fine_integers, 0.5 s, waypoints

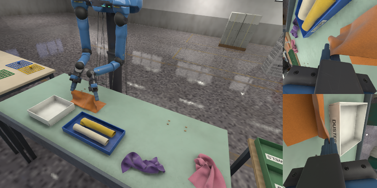R 513 -16 106, 65 9 -75, 75 10 66, 2. L 510 250 105, 45 57 -69, -46 -52 -72, 6. Base. Camera 1186 912 824, -75 -31 -58, -43 90 8
51266,-1638,10630,16934,19416,7333,192,51001,24984,10474,-22080,8226,-3113,598,0,0,0

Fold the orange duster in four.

48084,-1681,8262,16697,19154,7642,29,47871,25042,8074,-22435,7058,-3240,0,-13,-3,-4
